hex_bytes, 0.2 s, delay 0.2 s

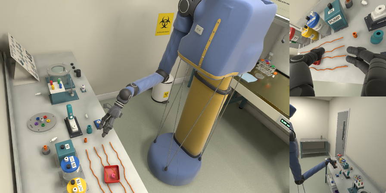R -119 1022 895, -42 69 -58, -27 52 81, 63, tips 0 -51 177, 15 34 162, -15 35 164. Base. Camera 1137, 8 62 78, 99 -14 0

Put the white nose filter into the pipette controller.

84695E7A866B6797CDC418008617C8800800800800800800800800800
